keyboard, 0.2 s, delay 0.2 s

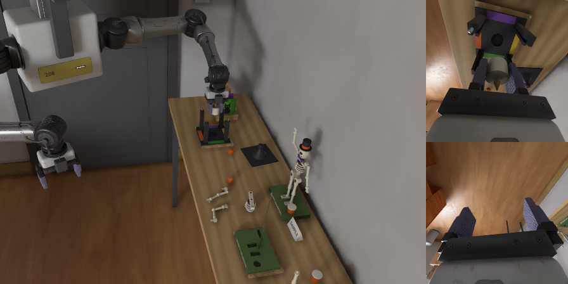R -410 899 930, 0 100 0, 82 0 57, 94. L 81 1007 1519, 0 100 0, 97 0 23, 36. Base. Camera 1166, 4 62 79, 100 -7 0

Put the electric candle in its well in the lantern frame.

L> f41 x10
